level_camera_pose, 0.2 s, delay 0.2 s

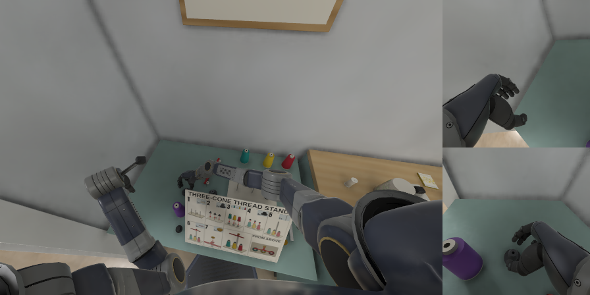R -198 771 328, -29 87 -40, -81 0 58, 41, tips 15 19 124, 24 74 126, 6 75 125, -10 40 66, -21 39 59. L -379 567 255, 0 100 0, 76 0 -65, 50, tips 15 -15 124, 21 -79 126, 4 -79 125, -12 -80 122, -27 -82 109. Base. Camera 823, 0 78 62, 100 0 0
R450693332471587460419500558041t500500500i500500500m500500500r500500500l500500500 L405642314500600500576500435050t500500500i500500500m500500500r500500500l500500500 B500500500

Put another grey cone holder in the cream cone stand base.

R450699332471587460419500558027t500507500i500490500m500494500r500500501
